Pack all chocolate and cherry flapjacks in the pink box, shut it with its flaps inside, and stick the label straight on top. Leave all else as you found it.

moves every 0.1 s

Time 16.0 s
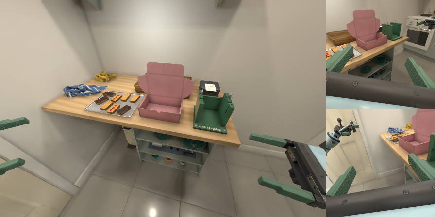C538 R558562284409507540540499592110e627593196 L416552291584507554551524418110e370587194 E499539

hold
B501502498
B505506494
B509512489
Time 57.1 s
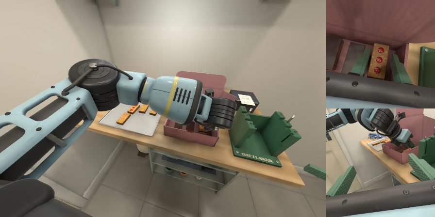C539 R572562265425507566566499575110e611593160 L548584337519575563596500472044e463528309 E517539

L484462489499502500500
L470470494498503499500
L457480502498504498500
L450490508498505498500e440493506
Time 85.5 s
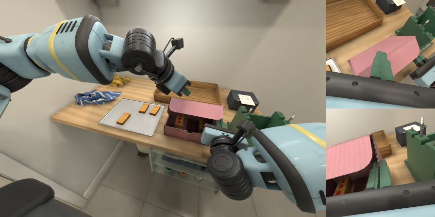C539 R554571323533518593594504466001e598516262 L524548335564569533544502410000e412514307 E517539

L514504513500518502500
L514507512500518502500
L513509510499518502500
L511511507499518502500
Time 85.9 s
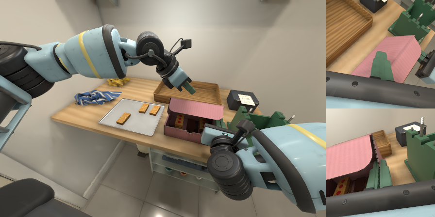C539 R554571323533518593594504466001e598516262 L530550340569571514519501402000e419521311 E517539

L509513503500518502500
L507515500500517502500
L505514498499515502500
L502513495499512502500
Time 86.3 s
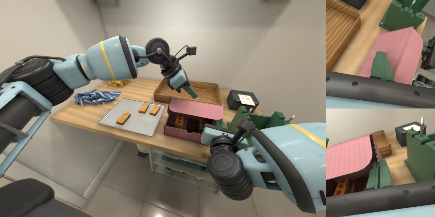C539 R554571323533518593594504466001e598516262 L533556340568574496494500400000e426528314 E517539

L500511492500508501500
R500500500500500500525 L498509492
L498504495
L499502498
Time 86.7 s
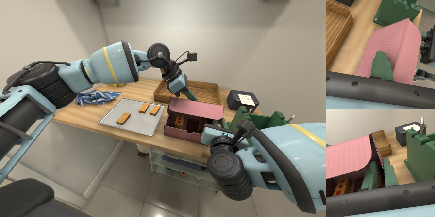C539 R554571323533518593594504466022e598516262 L533560338567574491487500401000e426530314 E517539

hold
R500500498
R498499490497500501500e502494497
R496498482493500502500e502492495 Le501497501
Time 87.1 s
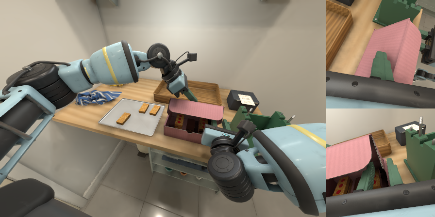C539 R554571321533520592594504466026e598515262 L533560337567574491487500401000e426530314 E517539

R494496479489500503500e505489492
R494496480486500504500e507488490
R494497482485500505500e509486488
R495497484484500505500
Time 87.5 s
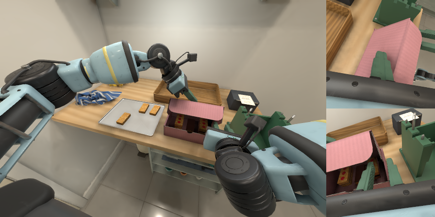C539 R551569313531539587594503465026e601510258 L533560337567574491487500401000e426530314 E517539

R495497484484500505500
R490497486485499505540
R475499489487498503540
R462501493489497502540e474491514 L500501499
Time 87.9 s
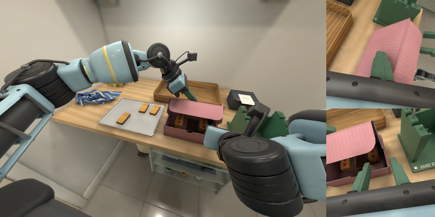C539 R546568307527559576594501466048e601506255 L533560337567574492487500401000e425529314 E517539

R456503496491496502527 L498503496
R460502498494496502500 L497506492
R470502498496497501500 L497507491
R481500499 L498505493
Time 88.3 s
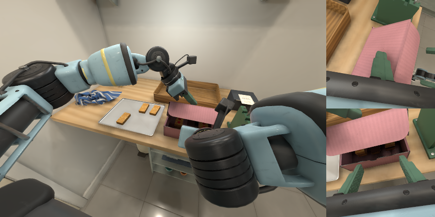C539 R530569306522567571596500471075e590505262 L532562335567574492487500401000e424530314 E517539

R492500499499499500500
hold
hold
hold
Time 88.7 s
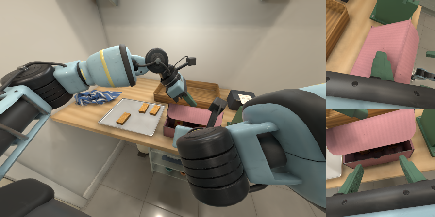C539 R527569306521567571596500471075e588505263 L532562334567574491487500401000e423530314 E517539

R500500505500501500500 L499505495
R501500509 L497510490
R500500507 L496512489
R501500504501500501500e499498499 L497510491
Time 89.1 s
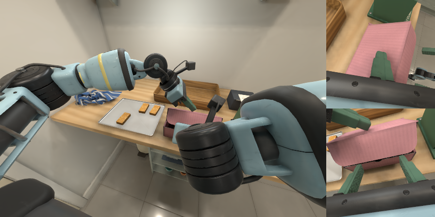C539 R528569308522567571596500470075e588506263 L531565331567574492487500401000e421531313 E517539

R502503507502500500500 L498506494500501501500
R504506512503500499500
R505508516503500499500
R505508517505500499500
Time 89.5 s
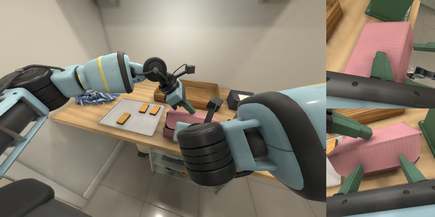C539 R529571313522564573596500471075e588507264 L531567329566575491487500401000e420532313 E517539

R505508516507500498500
R504508515508500497500
R504507513507501498500
R504504510506501498500
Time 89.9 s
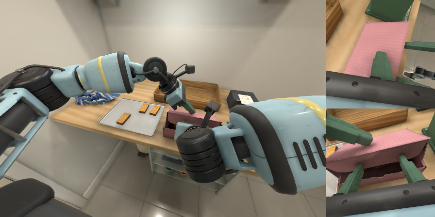C539 R531575319524556579596500470075e587511266 L531567330566575491487500401000e420532313 E517539

R502502506
hold
hold
hold
R500500499e499497499 L500501500
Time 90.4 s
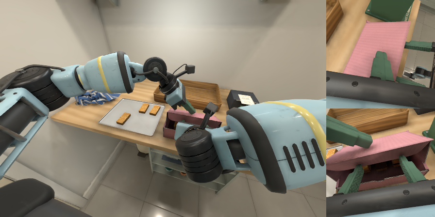C539 R531575320525553581595500470075e586512267 L531567330566575491487500401000e420532313 E517539

R500500497500499500500e499498499 L500503499500499500500
R499501495499499501500e500499499 L500505498
R499502495 L500505497500499500500
R499503495499500500500 L500506497500499500500
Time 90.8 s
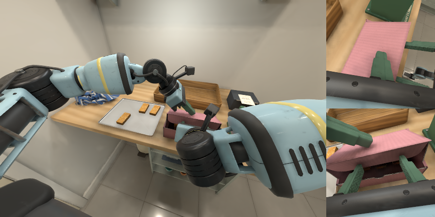C539 R531575318524554581596500471075e586511266 L530568329566575492488500401000e420532313 E517539

R499502495499499500500 L500506497500499500500
R498502495 L499506497
R499502495498500501500 L499506497
R499502496 L499505497
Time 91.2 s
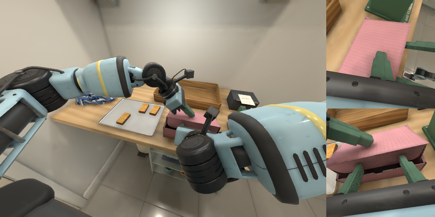C539 R530576316523556580596500472075e586511266 L530570328566574493489500401000e419533313 E517539

R499502496498500501500 L499505497
R499502496498500500500 L499505497
hold
hold
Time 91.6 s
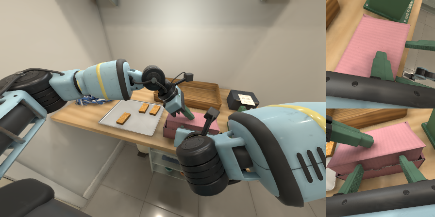C539 R530577314523558578596500472075e586511266 L530572327566574493489500401000e418534313 E517539

hold
R498494491
R498486482499499499461
R507475479496496495500e510476484
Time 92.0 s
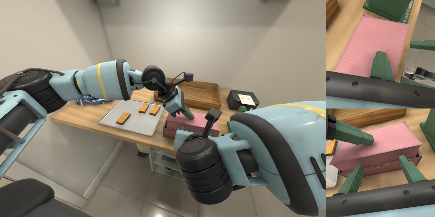C539 R529574311523558578596499473072e587509265 L530572327566574493489500401000e418534313 E517539

R519466482494492491500e526477475 L500501500500499500500
R528464491493490488500e540489472 L500504499
R534468501492489487500e544503473 L499508497
R537473511492488487500e543506471 L499510497
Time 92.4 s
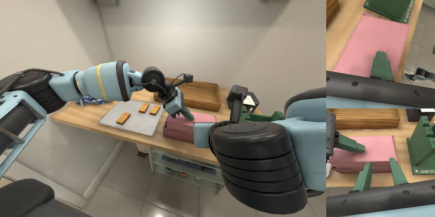C539 R540560307522562575597482487036e601504254 L530574326566574493490500401000e418534313 E517539

R539476517493487488500e541511471 L499509497
R540478522493487488500e533511474 L500510498
R540481526493487488500e525506476 L500509498
R540485529493487487500e518503480 L500506499
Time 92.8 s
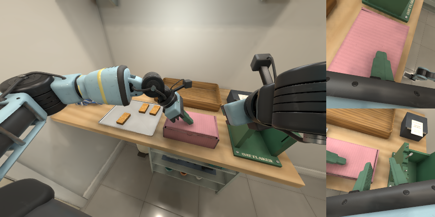C539 R557550315519567572593465508036e616507243 L529577325566574493490500401000e417536313 E517539

R540487531494487487500e513503485
R539490532494487488500e509503490
R538493532493486488500
R537498532493486488500
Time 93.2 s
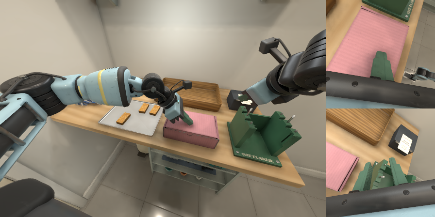C539 R574546329518571568582451530036e620509238 L529578325566574493490500401000e417536313 E517539

R537502532494486488500
R535506531494486489500
R533510530493486489500
R531516528493486488500e495508511
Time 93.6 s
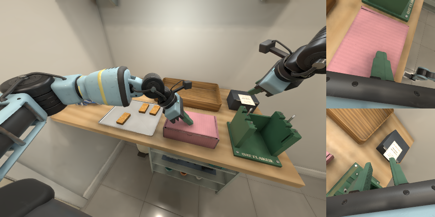C539 R589549342516575564565444551036e620513241 L529578325566574493490500401000e417536313 E517539

R530521525494486488500e494508513
R528527522494487488500
R525533520494486489500
R522537517494487489500
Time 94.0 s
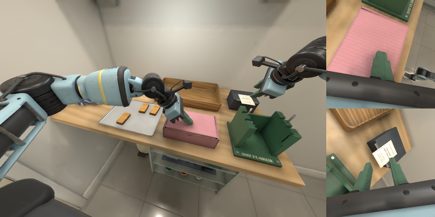C539 R601560352516579559543440568036e617518246 L529578325566574493490500401000e417536313 E517539

R520536515494488490500
R515528511496490492500
R511519507497493494500
R505509503
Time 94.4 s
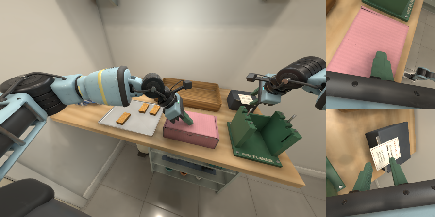C539 R608572357517581556525441577036e616524251 L529578325566574493490500401000e417536313 E517539

R501503501
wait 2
L500501500
L500503500
L500505500
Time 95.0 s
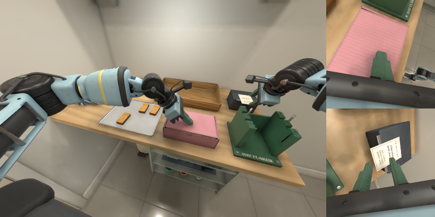C539 R608573357517581556524442577036e615524251 L529578325567574493490500401000e417536313 E517539

L500506500
L500505500
L500506500
L500506500
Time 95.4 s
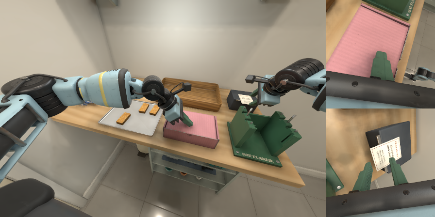C539 R608573357517581556524442577036e615524251 L529580325567574493490500401000e417537313 E517539

L500500500
hold
hold
hold
hold
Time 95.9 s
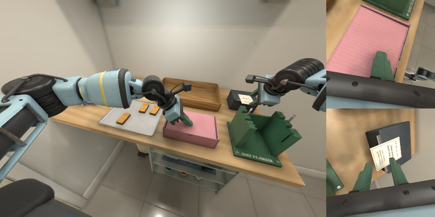C539 R608573357517581556524442577036e615524251 L529580325566574493490500401000e417537313 E517539

hold
R500505502
R499510504
R500513506
R502512507
